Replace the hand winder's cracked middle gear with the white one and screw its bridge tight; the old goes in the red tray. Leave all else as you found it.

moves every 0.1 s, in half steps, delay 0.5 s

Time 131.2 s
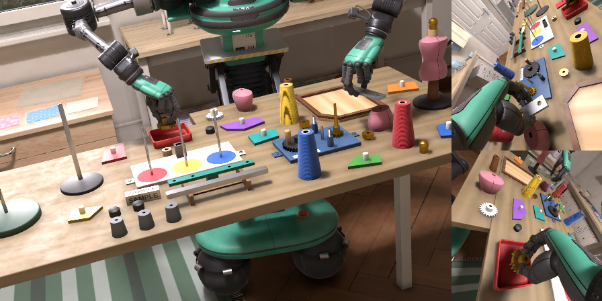C525 R438648641500600499598500480015t515533623i523562625m506563624r490542556l478541551e373588714 L569639619500600500581500559020t515472624i524437625m506436625r490457556l478459551e614587707

R502530495
R502534495
R499532496
R497528497
R497524497
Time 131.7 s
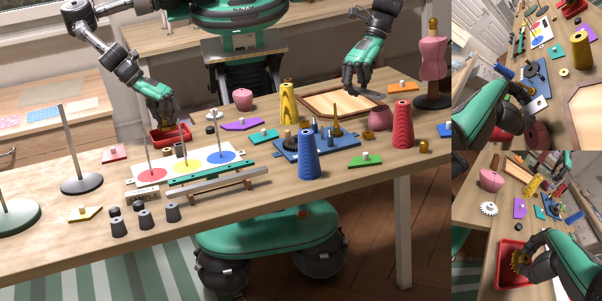C525 R438650641500600499598500480015t515533623i523562625m506563624r490542556l478541551e373588714 L569639619500600500581500558020t514472624i522437625m507436625r490457556l478459551e614587707

R497516497
hold
hold
hold
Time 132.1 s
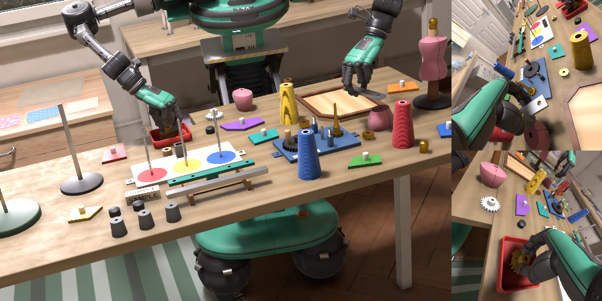C525 R439655641500600500598500479015t515533623i523562625m506563624r490542556l478541551e373590713 L569639619500600500581500559020t514472624i522437625m507436625r490457556l478459551e614587707

hold
R496506495
R494506496
hold
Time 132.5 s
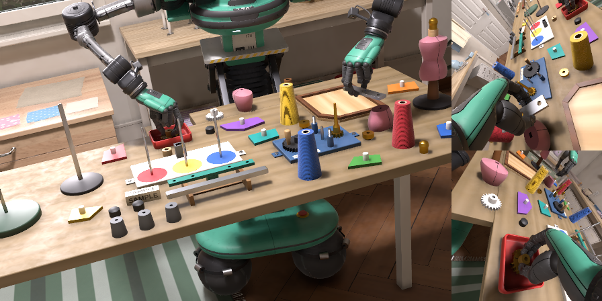C525 R439657641500600500598500480015t515533623i523562624m506563624r490542556l478541551e373591712 L569639619500600500581500559020t514472624i522437625m507436625r490457556l478459551e614587707

hold
Rt500505499i500498500m500498500r500501500
Rt500502500i500499500m500499500
Rt500499500i500501500m500501500r500499500
Rt500499500r500499500
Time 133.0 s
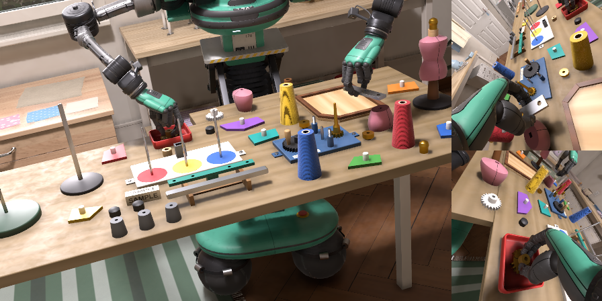C525 R438657641500600499598500480015t515533623i523562624m506563624r490542556l478541551e373591712 L569639619500600500581500559020t514472624i522437625m507436625r490457556l478459551e614587707

Rt500498500i500502500m500502500
Rt500498500i500503500m500503500
Rt500495500i500505500m500505500
Rt500494500i500505500m500506500r500499502l500499504
Rt500494501i500504501r500499506l500499503
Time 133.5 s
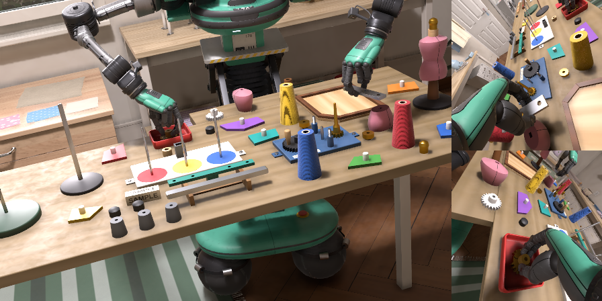C525 R438657641500600499598500480017t515531624i523563625m506563625r490542556l478541551e373591712 L569639619500600500581500559020t514472624i522437625m507436625r490457556l478459551e614587707

Ri500503501r500499505l501497504
Rm500501501l501499504
R497504497t500499500i500502500r500500502l501499504
R497502497i500502500r500500502l500501503
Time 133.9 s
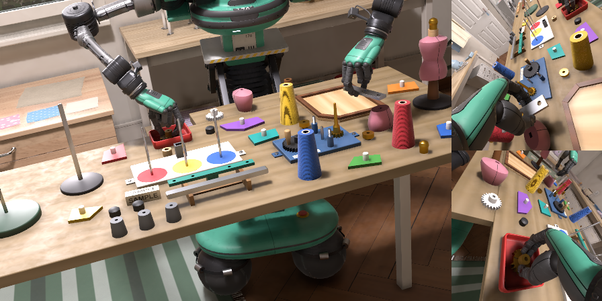C525 R438657641500600500598500479024t515528624i523567625m506568625r490541556l478541551e373591712 L569639619500600500581500559020t514472624i522437625m507436625r490457556l478459551e614587707

R497490497r500500502l500500502
R497476497r500500502
R499464498r500500502
R503458501500498500500r500500502
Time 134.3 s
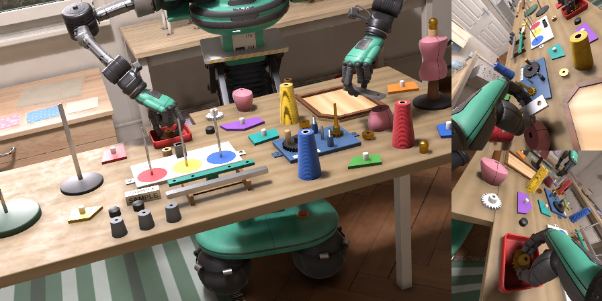C525 R438657641500600500598500480033t515523625i523571625m506571625r490540562l479539557e373591712 L569639619500600500581500559020t514472624i522437625m507436625r490457556l478459551e614587707

R516470513502496499500i500499500
R530488530502492499500
R548500544500490500500
R562506558500488500500
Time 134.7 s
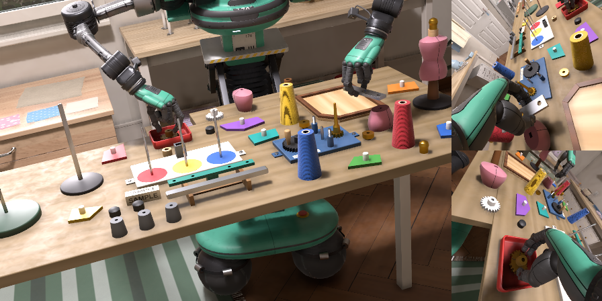C525 R438653641500600499598500479034t515523624i523572625m506571626r490540564l478539559e373590713 L569639619500600500581500559020t514472624i522437625m507436625r490457556l478459551e614587707

R572508568501486497500
R573508571501484497500
R569506566502486499500e503506486
R560506559502488499500e507508478 Li499514495
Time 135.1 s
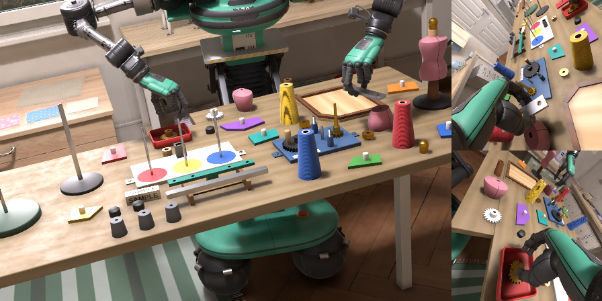C525 R443647646500600499599500483033t515523624i523571625m506571626r490540566l478539559e372588714 L569639619500600500581500559020t514472624i522437625m507436625r490457556l478459551e614587707

R546506545499490498500
R533508533502492499500
R520512518502496499500
R507518506
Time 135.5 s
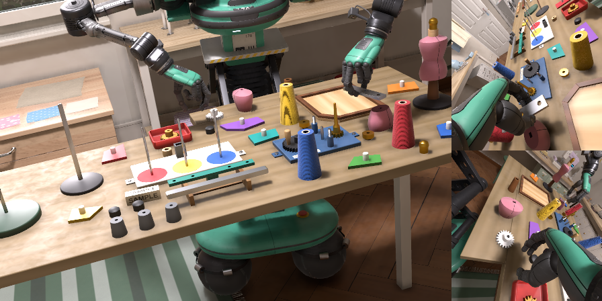C525 R459648661500600499600500494033t515523624i523571625m506571626r490540566l478539559e372588715 L569639619500600500581500559020t514472624i522437625m507436625r490457556l478459551e614587707

R498516501
hold
hold
hold
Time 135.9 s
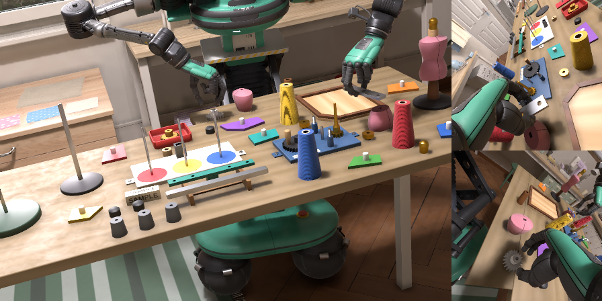C525 R469649671500600500600500500033t515523624i523571625m506571626r490540566l478539559e373589713 L569639619500600500581500558020t514472624i523437625m507436625r490457556l478459551e614587707

R497516497
R499526496
R497528497
R497526497
R497524497
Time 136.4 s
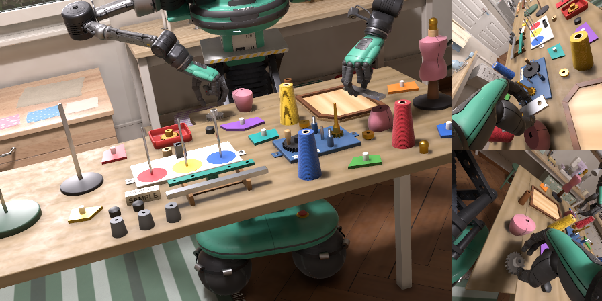C525 R470651672500600500600500500033t515523624i523571625m506571626r490540566l478539559e373590712 L569639619500600500581500559020t514472624i523437625m507436625r490457556l478459551e614587707

R497518497
R495512498
hold
hold
